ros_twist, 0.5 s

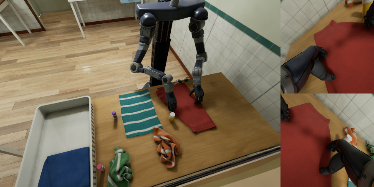R 540 -108 825, 0 5 -100, 100 6 0, 78, tips 15 0 124, 21 93 125, 4 93 126, -13 94 122, -28 95 107. L 528 98 825, 0 -5 -100, -100 -5 0, 78, tips 15 -1 124, 21 -93 125, 4 -93 125, -12 -94 122, -28 -95 107. Base. Camera 1024 -479 1733, -58 12 -80, 22 97 -1

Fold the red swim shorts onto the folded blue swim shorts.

right_twist: {linear: {x: 0.000, y: 0.001, z: -0.007}, angular: {x: 0.00, y: 0.00, z: 0.00}}
right_gripper: {position: 0.078}
right_thumb: {thumb_x: 0.000, thumb_y: 0.000, thumb_z: 0.000}
right_index: {index_x: 0.000, index_y: 0.000, index_z: 0.000}
right_middle: {middle_x: 0.000, middle_y: 0.000, middle_z: 0.000}
right_ring: {ring_x: 0.000, ring_y: 0.000, ring_z: 0.000}
right_little: {little_x: 0.000, little_y: 0.000, little_z: 0.000}
left_twist: {linear: {x: -0.001, y: -0.001, z: -0.007}, angular: {x: 0.00, y: 0.00, z: 0.00}}
left_gripper: {position: 0.077}
left_thumb: {thumb_x: 0.000, thumb_y: 0.000, thumb_z: 0.000}
left_index: {index_x: 0.000, index_y: 0.000, index_z: 0.000}
left_middle: {middle_x: 0.000, middle_y: 0.000, middle_z: 0.000}
left_ring: {ring_x: 0.000, ring_y: 0.000, ring_z: 0.000}
left_little: {little_x: 0.000, little_y: 0.000, little_z: 0.000}
cmd_vel: {linear: {x: 0.000, y: 0.000}, angular: {z: 0.000}}
